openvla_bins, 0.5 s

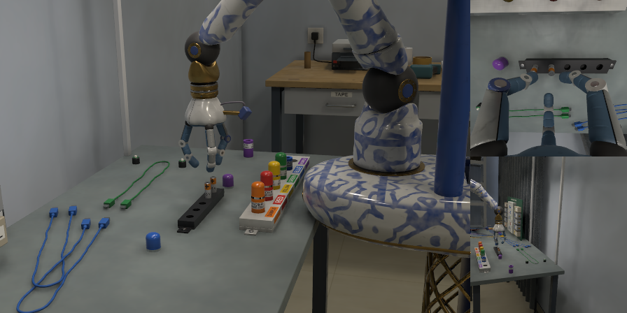R -61 12 1370, 3 96 29, -72 22 -65, 41, tips 0 -28 147, 24 14 146, -24 14 146. Base. Camera 489, -2 -96 -28

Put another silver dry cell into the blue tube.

126 142 130 128 128 128 73 128 128 128 128 128 128 128 128 128 128 128 128
